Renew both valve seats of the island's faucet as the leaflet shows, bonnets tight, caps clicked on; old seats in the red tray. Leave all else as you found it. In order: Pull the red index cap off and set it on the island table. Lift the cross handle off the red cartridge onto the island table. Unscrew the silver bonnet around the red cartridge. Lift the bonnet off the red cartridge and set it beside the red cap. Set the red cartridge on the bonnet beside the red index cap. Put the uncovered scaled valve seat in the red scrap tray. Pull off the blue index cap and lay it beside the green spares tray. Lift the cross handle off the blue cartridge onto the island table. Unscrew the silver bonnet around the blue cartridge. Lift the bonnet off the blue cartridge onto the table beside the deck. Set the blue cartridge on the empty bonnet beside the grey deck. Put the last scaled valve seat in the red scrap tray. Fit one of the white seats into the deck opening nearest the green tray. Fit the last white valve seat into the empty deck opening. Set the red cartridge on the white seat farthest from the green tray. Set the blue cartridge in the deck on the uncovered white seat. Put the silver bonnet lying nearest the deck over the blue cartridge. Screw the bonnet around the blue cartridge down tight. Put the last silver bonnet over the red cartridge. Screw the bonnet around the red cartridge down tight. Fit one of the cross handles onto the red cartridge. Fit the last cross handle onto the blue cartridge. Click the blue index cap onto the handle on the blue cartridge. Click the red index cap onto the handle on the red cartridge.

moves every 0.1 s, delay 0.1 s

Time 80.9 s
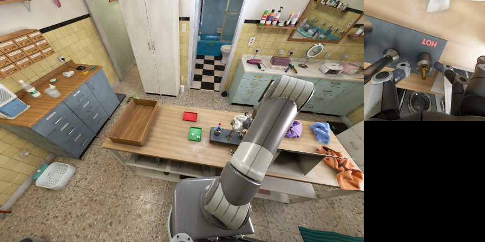C550 R621702381500600500600500494049t500463676i530624658m500535678r470624657e580562327

R500500500500527500500
hold
hold
hold
Rt500505500m500495500
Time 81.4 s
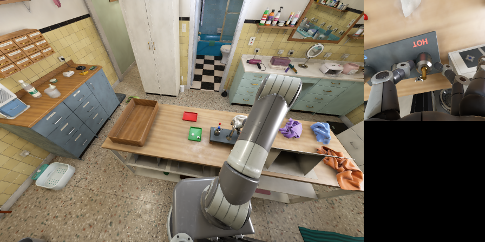C550 R621702381500600500588500453049t500463676i530625657m500535678r470625657e576562330

hold
R500500500500499500500m500495500
R500500500500497500500t500505500m500495500
R500500500500495500500t500504500m500495500
R500500500500491500500t500501500m500496499
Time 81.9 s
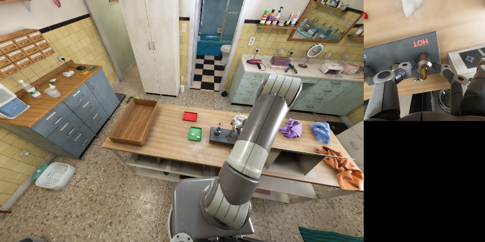C550 R621702381500600500589500455039t500468676i530625657m500530678r470625657e576562330

R500500500500475500500t500506498i500495504m500489496r500497502
R500500500500459500500t500511497i500493506m500481494r500493506e516499489
R500500500500453500500t500513496i500492506m500479493r500492506
R500499500500453500500t500513496i500492506m500479493r500492506
R500499499500453500500t500514496i500492506r500492506
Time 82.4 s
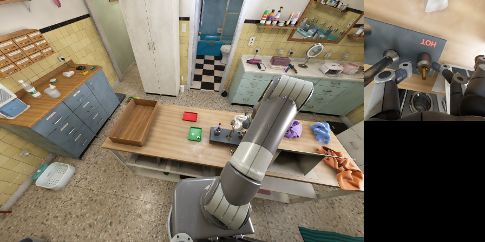C550 R621703381500600500600500510035t500469676i530619662m500528678r470619662e581562326

R500499499500453500500i500492505r500492505
R500499499500453500500i500492505r500492505
R500499500500453501500t500513496i500492505r500492505
R500499500499452501500i500492504m500479493r500492505
R500499500500452500500i500492504r500492505e516504488
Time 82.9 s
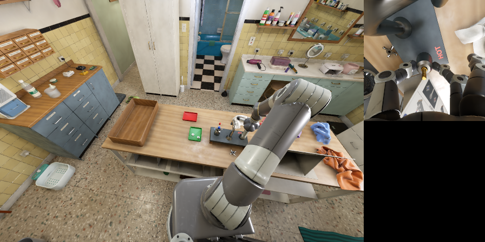C550 R621702381500600500552500585035t500470675i530607670m500528678r470607670e589562320

R500499499500453500500i500493504r500492504
R500499499500457500500
R500500500500473500500i500496503r500496502
Ri500496502r500497501
hold
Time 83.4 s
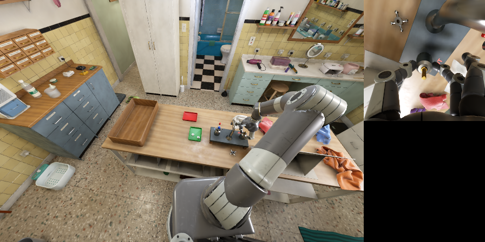C550 R621702381500600500476500597035t500470675i530598675m500528678r470597675e596564315

hold
Rt500507498i500501500m500489497
R500499499500501500500t500501500m500499500r500501500
R500499499500503500500t500498500m500501500
R500500500500508500500t500497500m500502500r500501500
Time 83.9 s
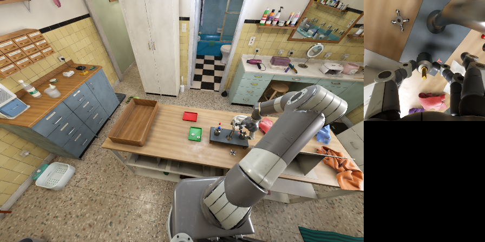C550 R621702381500600500476500597037t500469676i530596676m500529678r470595676e596564315

R500500500500524500500t500496500m500503500
R500500500500541500500t500495500i500508496m500505500r500508496
R499500500500547500500i500516491m500505499r500517490
R499500500500548500500i500517490m500503500r500518489
R500499500500548500500i500515490m500501500r500516489e488498509
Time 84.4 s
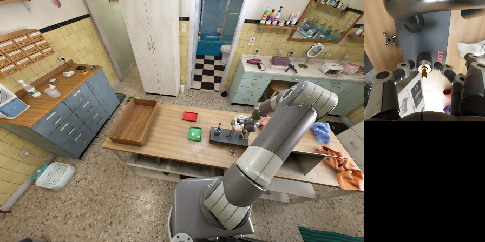C550 R621702381500600500539500592048t500464676i530607671m500535678r470607670e591563318

R500499500500548500500i500513490r500513490
R500500500500548500500i500510492r500510492
R499500500500548500500i500507494
R500500500500548500500
R500500500500548500500i500502498r500502499
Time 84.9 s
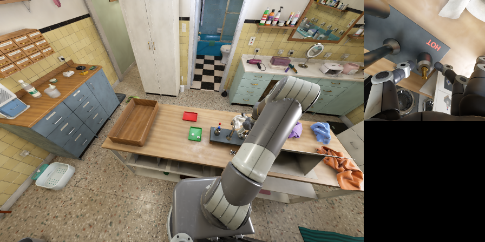C550 R621702381500600500598500522049t500463676i530623658m500536678r470623658e583561324

R500500500500548500500
R500500500500544500500e488501509
R500500500500526500500
R500500500500508499500
hold
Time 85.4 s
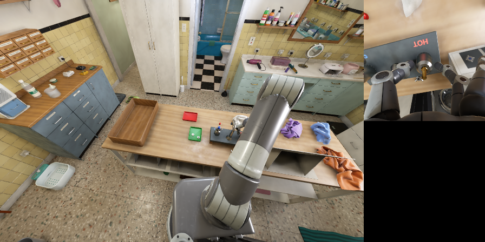C550 R621702381500600500588500453049t500463676i530625657m500535678r470625657e577562329

hold
Rt500504500m500496500
Rt500505500m500495500
R500500500500499500500m500495500
R500500500500497500500t500505500m500495500
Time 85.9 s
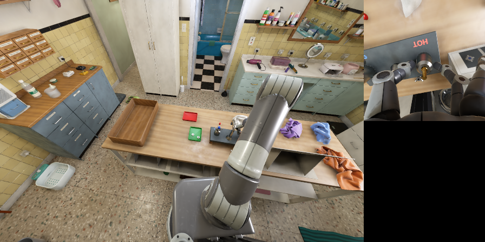C550 R621702381500600500588500453043t500466676i530625657m500532678r470625657e576562329

R500500499500495500500t500505500m500495500
R500500499500490500500t500500501m500499500
R500500500500476500500t500504499i500498502m500492498r500498501
R500500500500461500500t500510497i500493506m500485495r500495505
R500500500500455500500t500514495m500479493r500493506
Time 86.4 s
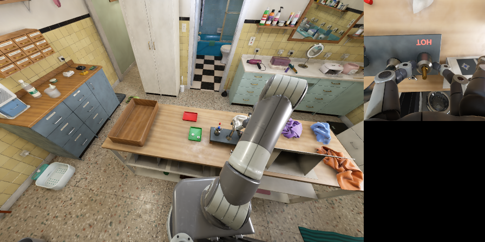C550 R621702381500600500598500481037t500468676i530624658m500529678r470623658e578561328

R500499500499455501500i500492506r500492506
R500499500499455501500t500514496i500492506m500480494r500492506
R500499500500454500500i500492506r500492506e517501488
R499499500501454500500i500492505r500492505
R500499500500455501500i500492505r500492505
